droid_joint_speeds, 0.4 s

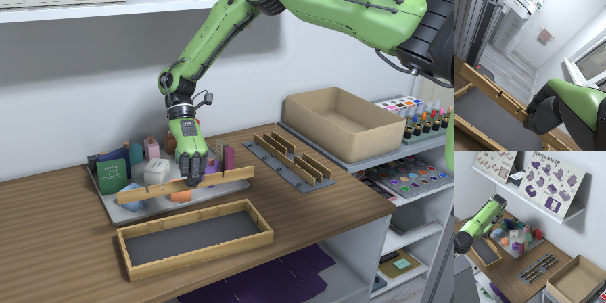R joints -60 114 75 59 34, 384 -458 152, 12 5 -99, 2 100 5, 0, tips 15 39 124, 21 54 126, 5 54 124, -10 40 66. Torso joints 767. Base. Camera 660 292 662, -38 -79 -48, -90 42 2

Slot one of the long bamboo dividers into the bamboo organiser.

[0.00, 0.00, -0.01, 0.02, 0.00, 1.00, 0.000, 0.000, 0.000, 0.000, 0.000, 0.000, 0.000, 0.000, 0.000, 0.000, 0.000, 0.000, -0.100, 0.000, 0.000, 0.000]
